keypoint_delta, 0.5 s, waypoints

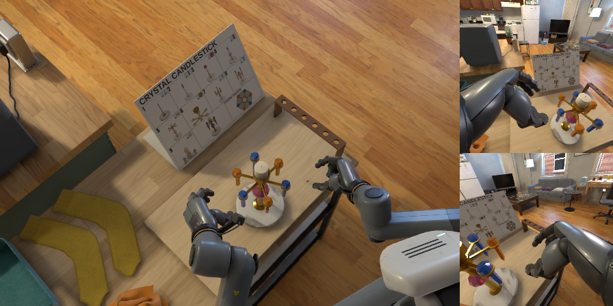R 205 1213 570, -63 75 20, 30 -1 95, 26, tips 17 17 124, 26 76 125, 6 44 75, -13 40 67. L -69 1078 431, 40 80 46, 75 1 -67, 53, tips 17 -12 123, 27 -81 125, 6 -82 125, -13 -40 66. Camera 2229, -3 88 47, 100 4 0

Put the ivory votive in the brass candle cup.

R501500500498500496501500504t500500500i501500500m500500500r500500500 L501500501497499502504499496t500500500i500500500r500500500
